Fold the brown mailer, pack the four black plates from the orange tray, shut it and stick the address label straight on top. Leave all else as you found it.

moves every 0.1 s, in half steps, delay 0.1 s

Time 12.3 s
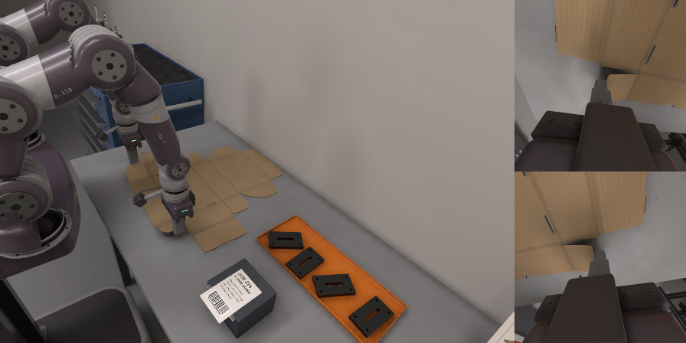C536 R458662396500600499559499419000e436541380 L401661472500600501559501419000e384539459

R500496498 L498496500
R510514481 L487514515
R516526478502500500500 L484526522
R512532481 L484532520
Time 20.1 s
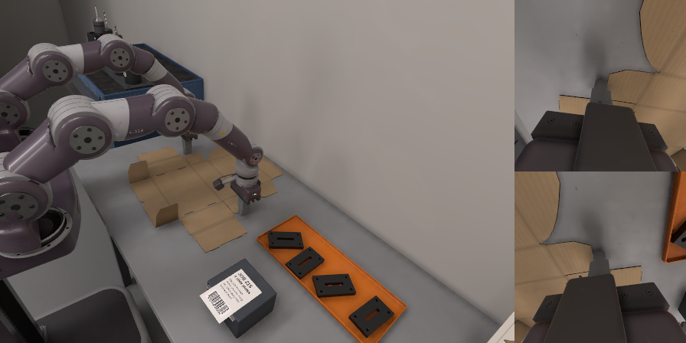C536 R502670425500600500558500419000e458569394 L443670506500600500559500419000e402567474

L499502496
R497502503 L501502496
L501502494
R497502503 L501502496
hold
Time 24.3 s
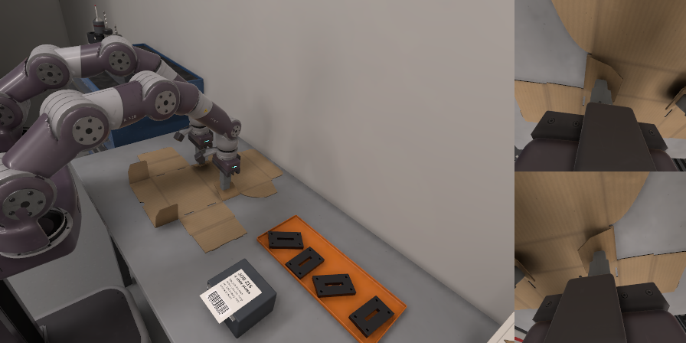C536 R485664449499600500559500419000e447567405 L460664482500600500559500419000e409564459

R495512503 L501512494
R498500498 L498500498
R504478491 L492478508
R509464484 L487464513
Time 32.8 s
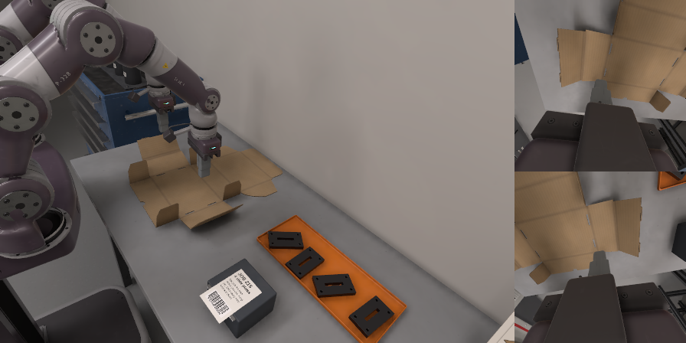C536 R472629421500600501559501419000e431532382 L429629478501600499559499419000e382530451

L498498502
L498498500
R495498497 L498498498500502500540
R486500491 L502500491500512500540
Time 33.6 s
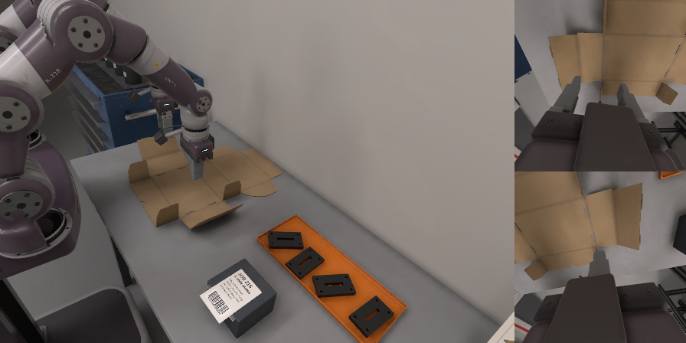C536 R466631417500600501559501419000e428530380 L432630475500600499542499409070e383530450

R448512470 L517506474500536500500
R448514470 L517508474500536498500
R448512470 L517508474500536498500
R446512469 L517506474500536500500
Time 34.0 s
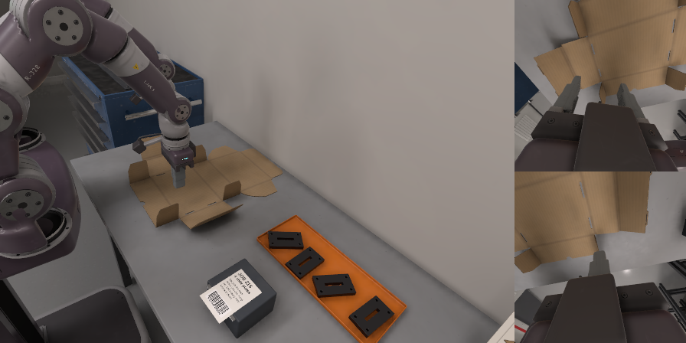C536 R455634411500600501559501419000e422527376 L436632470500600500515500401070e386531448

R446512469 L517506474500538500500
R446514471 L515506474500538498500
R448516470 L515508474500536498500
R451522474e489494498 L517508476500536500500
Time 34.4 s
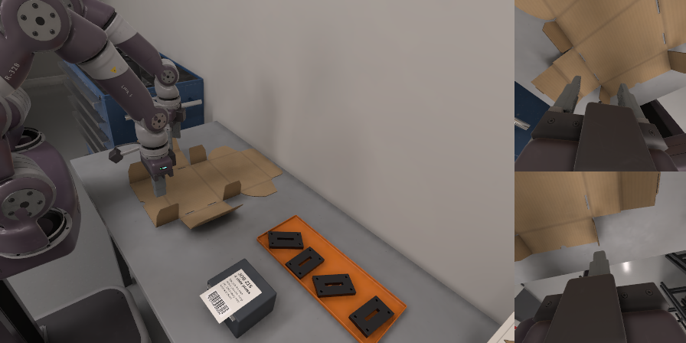C536 R443637404500600501559501419000e416525372 L440634464500600499486499401070e389533446

R456530477 L517506476500536500500
R466542483 L517506476500536498500
R477550489 L515510474500536498500
R487548495 L514522479500536498500
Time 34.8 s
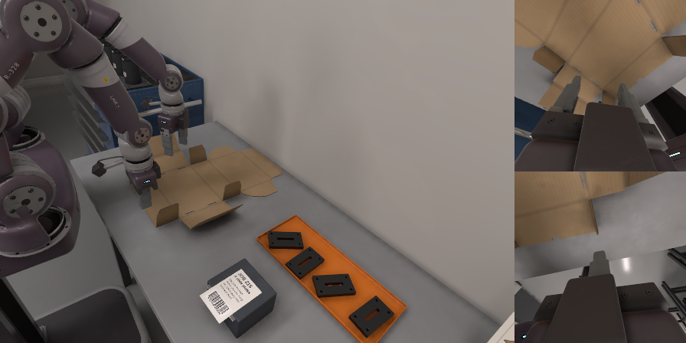C536 R435646400500600501559501419000e415526373 L444636459500600499459499409070e392534444

R493544497 L511540483502538500500
R496538501 L506568489502536500500
R498530502 L503586493500534498500
R498524500 L499588496500530498500
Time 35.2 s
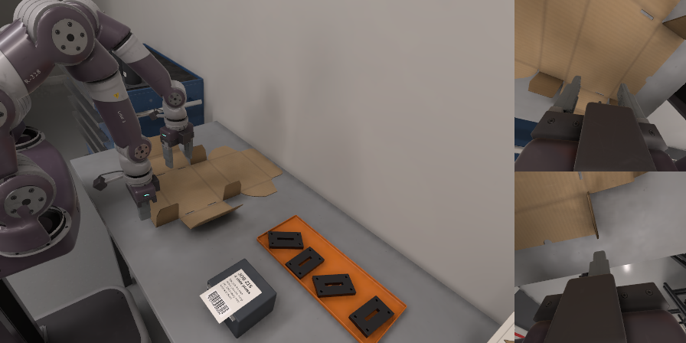C536 R434656400499600500559501419000e420532380 L446648456500600499435499424070e398540443

R498520498 L498578498500526498500
R498516498 L498560498500520498500
R498512498 L498544500502514498500
R498510500 L498530500502510498500
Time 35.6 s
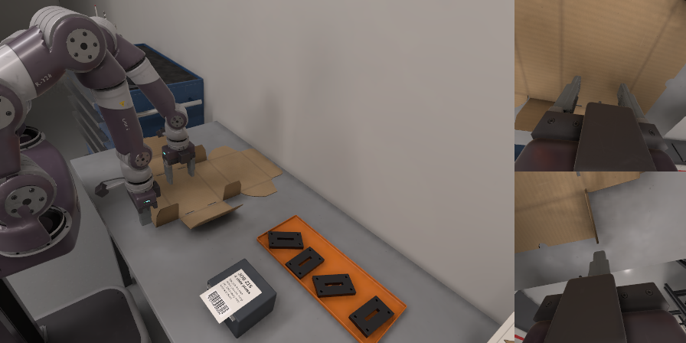C536 R434660400499600501559501419000e422535383 L446664455500600499422499438070e405551445

R498508500 L498520498500506500500
R498504500 L500510500500504500500
hold
hold
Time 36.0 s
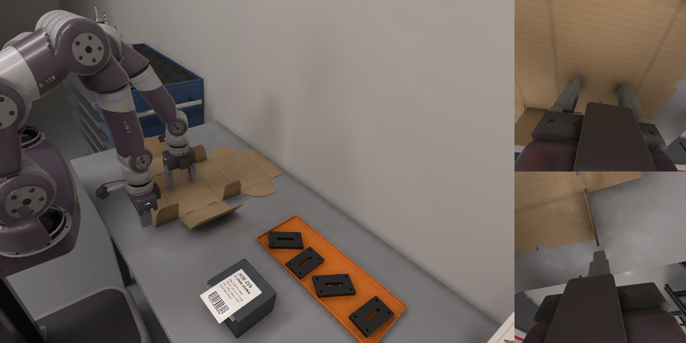C536 R434662400499600501559501419000e423537384 L446668455500600499419499442070e407554446

L498498498
hold
L498504498
L498510500
L498512500
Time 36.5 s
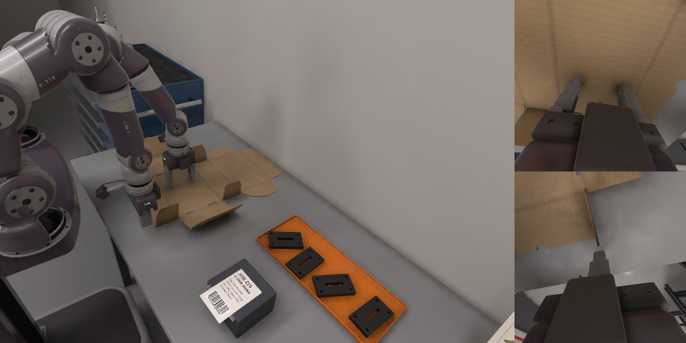C536 R434662400499600501559501419000e423537384 L446668455500600499419500442070e407555446

L498514500
L498518500
L498520500
hold
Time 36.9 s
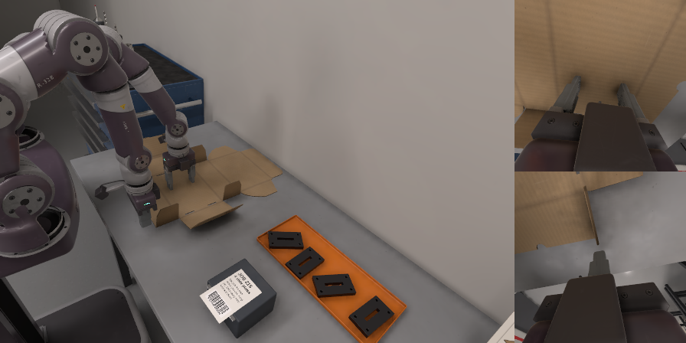C536 R434662400499600501559501419000e423537385 L446669455500600499419500442070e408555446

L498522500
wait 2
R512498510
R522494516
R524476517
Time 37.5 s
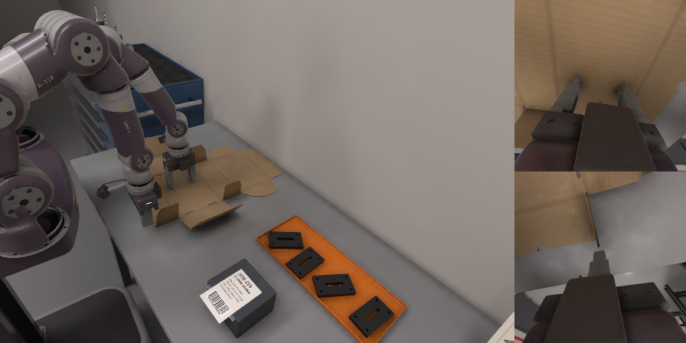C536 R435661401499600501559501419000e423537385 L446669455500600500419500442070e408556446

R525456519
R529452522
R537456529
R547468537
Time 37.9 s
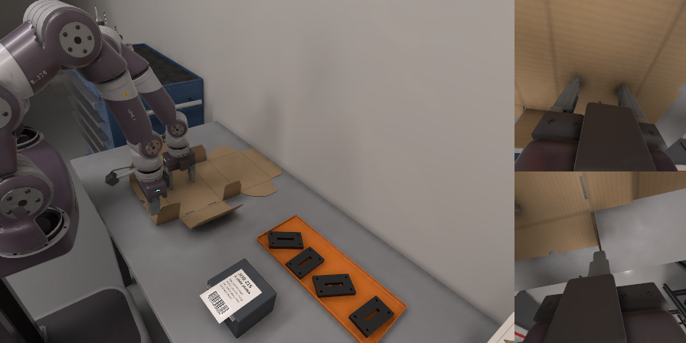C536 R441652405499600501559501419000e423533382 L446669455500600500419500442070e408556446

R554482541 L498524500
R559494544
R559506544
R554520539
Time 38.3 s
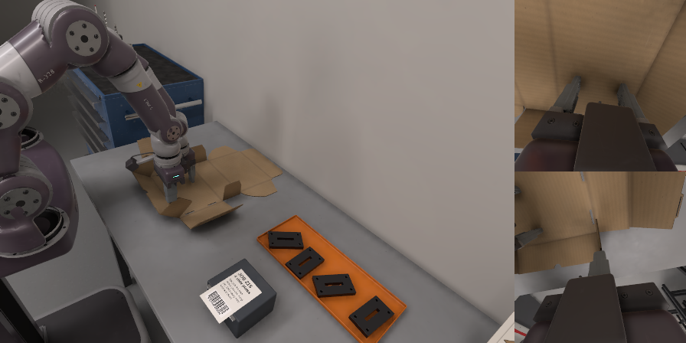C536 R451647413499600501558501419000e426532383 L446669455500600500419500442070e408556446

R544522533
R517494513
R500462498
R524456517501500496500
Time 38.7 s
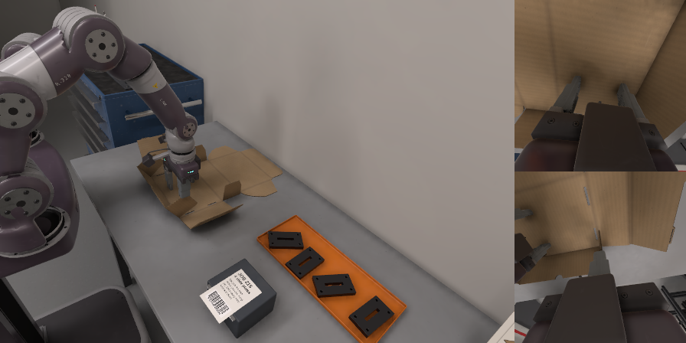C536 R458646417499600501559501419000e430535386 L446669455500600500419499442070e408556446

R559472542503500493500 L498522500
R579490558505500495500
R588498564507500492500
R588502564506500490500
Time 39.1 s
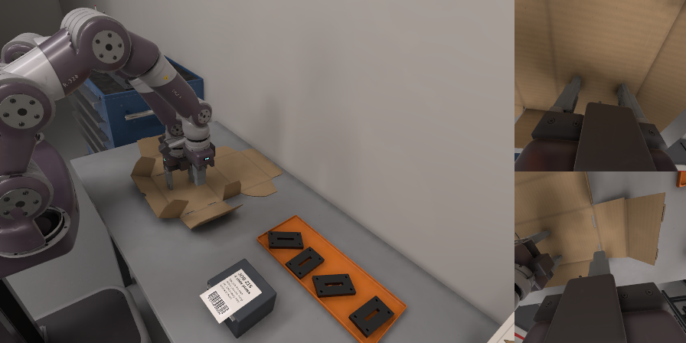C536 R471641427503600503559501419000e432536387 L446669455500600500419500442070e408556446

R586504563507500492500 L498524500
R588504564507500492500
R588506564506500490500 L498522500
R583516561506500490500
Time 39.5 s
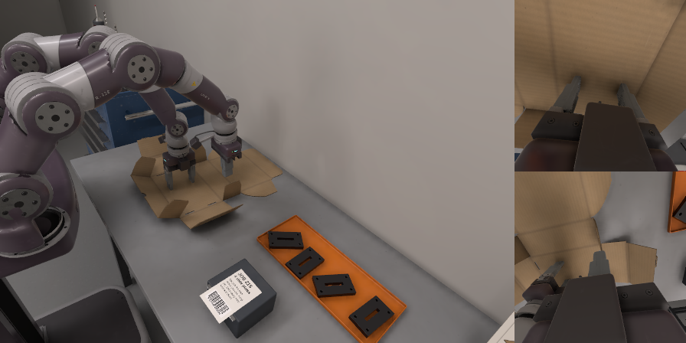C536 R490642440508599507559501419000e442546394 L446669455500600500419500442070e408555446

R578530556506500490500
R552556540
R525578521
R510574508503500497500
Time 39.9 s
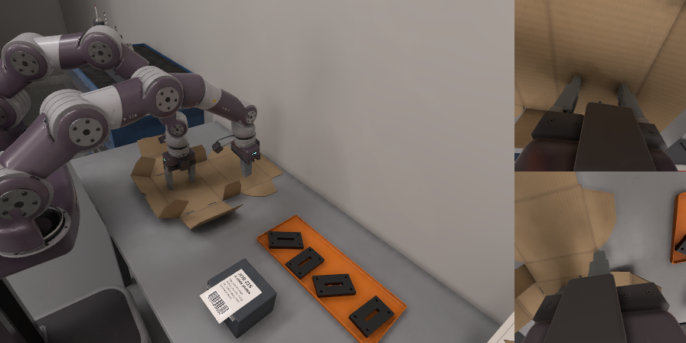C536 R504651450512599509559500419000e451563401 L446669455500600500419500442070e407555446

R500558502
R489530494
R479506486
R478476484
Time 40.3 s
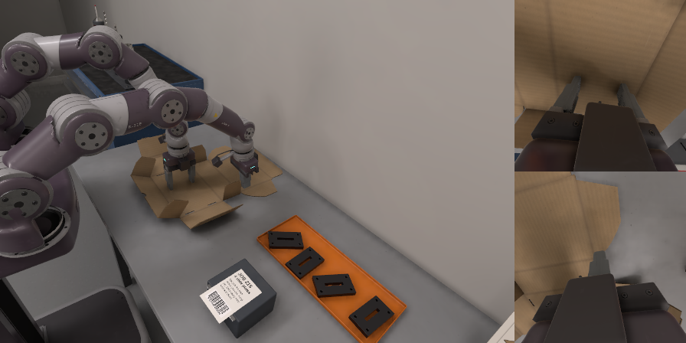C536 R503661450513599511559501419000e452570403 L446669455500600500419499442070e407555446

R473458481
R469456478
R459462472
R451472464
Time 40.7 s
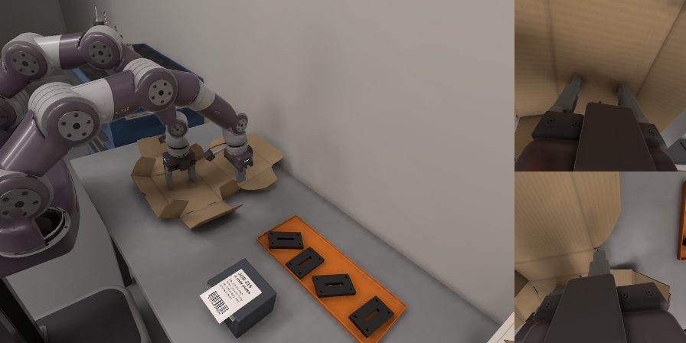C536 R498651446515598512559501419000e448558399 L446669455500600499419499442070e408555446

R443486457
R441500458
R441512458
R439528458
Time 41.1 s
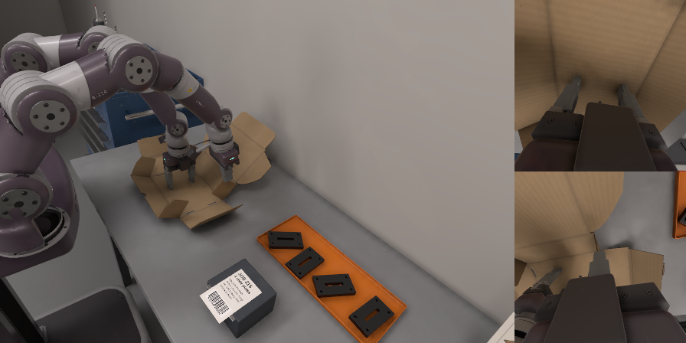C536 R487647438515598512559501419000e441547394 L446669455500600499419499442070e408556446

R444538461
R466532475
hold
L498524498
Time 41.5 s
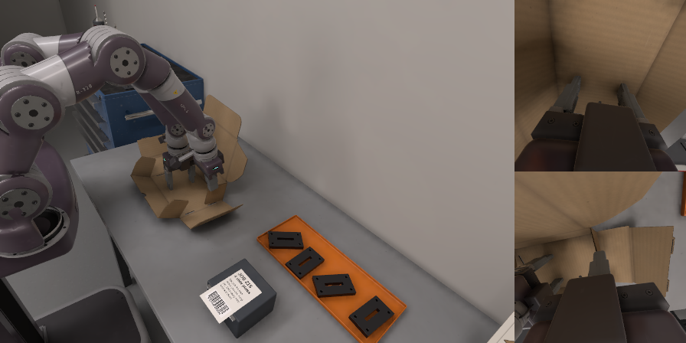C536 R477650431514598512559501419000e437543391 L446669455500600500419500442070e408556446

hold
hold
R498518498
R498522498
R497524497
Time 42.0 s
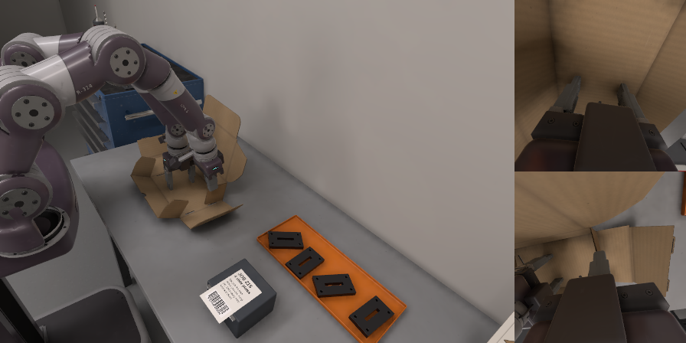C536 R477651431514598512559501419000e437543391 L446669455500600500419500442070e408556446

R498524498
R498522500
R500522502
R504522501 L498526500
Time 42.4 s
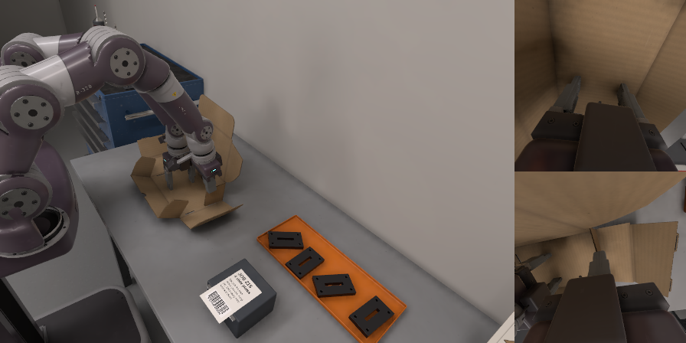C536 R476652430514598512559501419000e437543391 L446669455500600500419500442070e408556446

R508524500
R508526500
hold
hold
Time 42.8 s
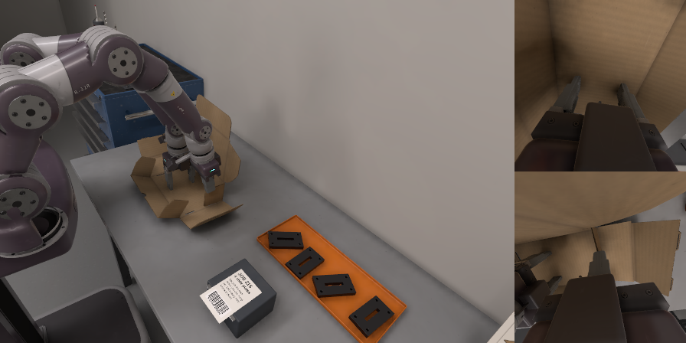C536 R475652430514598512560501420000e437543391 L446669455500600499419500442070e408556446

hold
R511528502 L492496500500500500510
L487462499
L490422500
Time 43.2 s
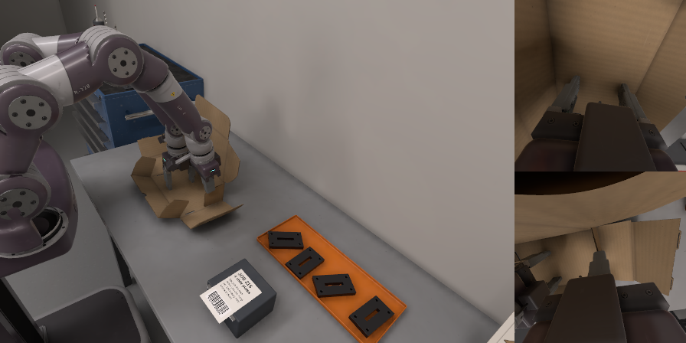C536 R476652430514598512559501420000e437543391 L445669455499600499419499442080e407555446

R500500500500500500500 L502520500500500502500
hold
hold
hold
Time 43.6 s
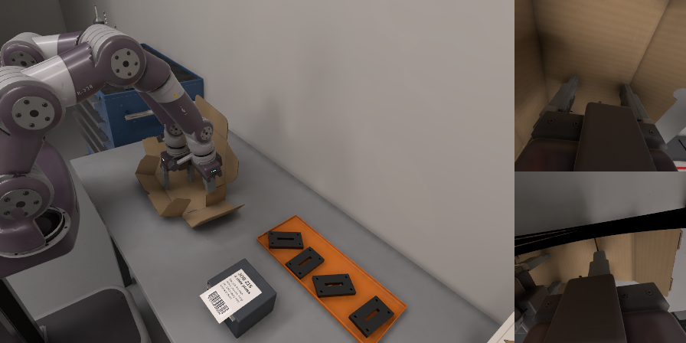C536 R476652431514598512560502420000e436543391 L445669455498600500419498442079e407555445

hold
R498508498
R498512500
R500516500
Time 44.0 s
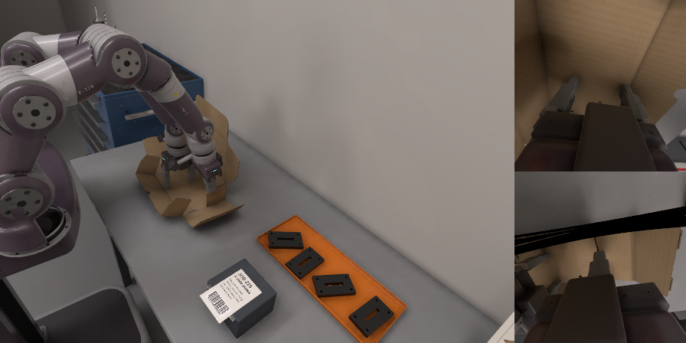C536 R476652431514598512559502420000e437543391 L445668455499600500419499442080e407554445

R500518500
R500520500
hold
R502520500
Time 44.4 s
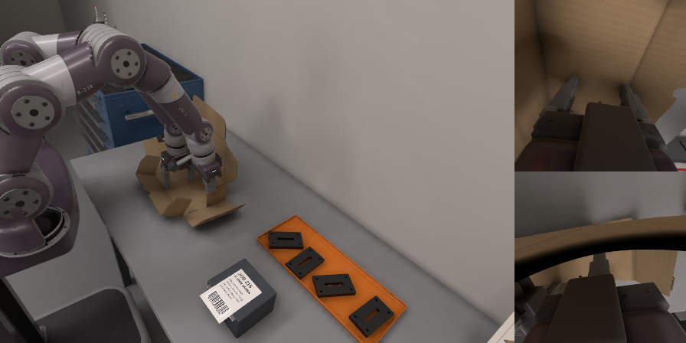C536 R476653431514598512559502420000e437543391 L445668455499600500419499442080e407554445

hold
hold
R502522500
L500488502
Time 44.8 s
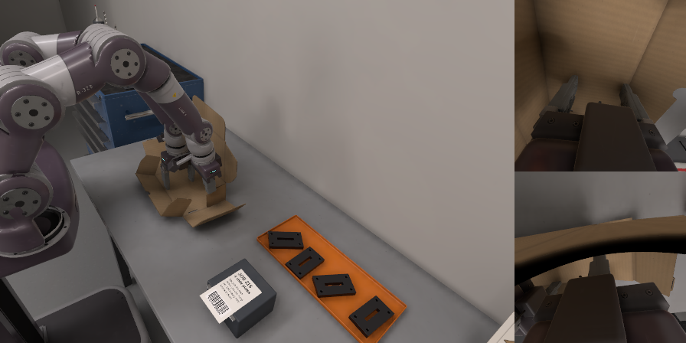C536 R476653431514598513559502420000e437543391 L445668455499600500419499442080e407555445

L501460504
L500432508500502498500
L500414508500504498500
L488410511
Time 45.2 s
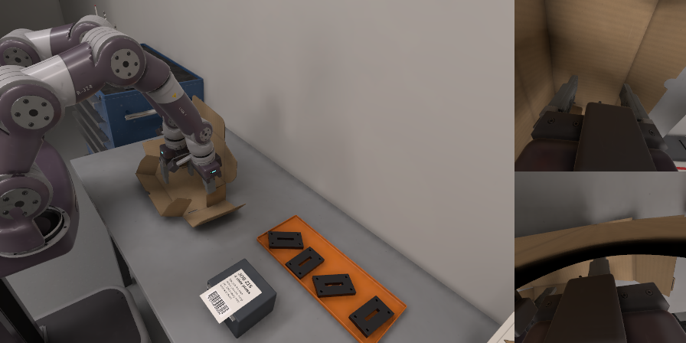C536 R476653431514598513559502420000e437543391 L445660456500600500418500442080e403548445

L467416516500502502500
L444440516
L422470519
L408492520
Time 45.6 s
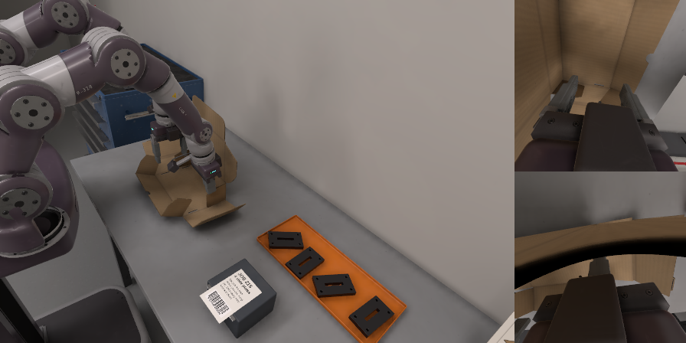C536 R476653431514598513559502420000e437543391 L437642458501600500417501444080e392535444

L406506521
L424526519
R502522502 L462556515
L492570512
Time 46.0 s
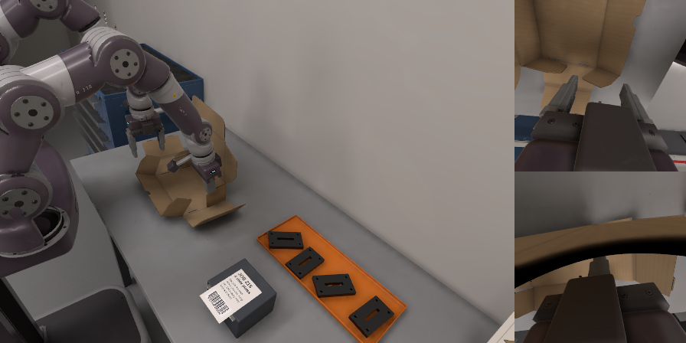C536 R476653431515598513559502420000e437544391 L418644462501600500417501444080e381530446

L504562509
L512534510
L517508513
L529490520
